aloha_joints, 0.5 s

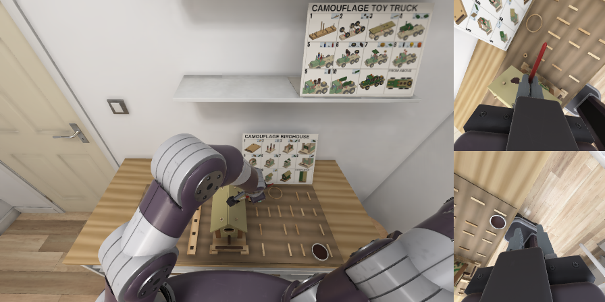R joints 66 20 30 99 0 32 -19, 208 -530 205, 0 0 -100, -74 -68 0, 30. L joints -43 26 8 111 -42 14 13, 422 -102 264, 41 -16 -90, -87 -37 -33, 7. Torso joints 789. Base. Camera 23 -1 870, 73 1 -69, 2 -100 0
[-0.754, 0.454, 0.144, 1.932, -0.734, 0.248, 0.220, 0.07, 1.159, 0.342, 0.516, 1.720, -0.004, 0.562, -0.326, 0.32, 0.789, 0.000, 0.000, 0.000]

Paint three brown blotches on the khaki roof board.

[-0.770, 0.432, 0.188, 1.935, -0.805, 0.240, 0.308, 0.01, 1.158, 0.339, 0.517, 1.723, -0.005, 0.561, -0.325, 0.32, 0.789, 0.000, 0.000, 0.000]
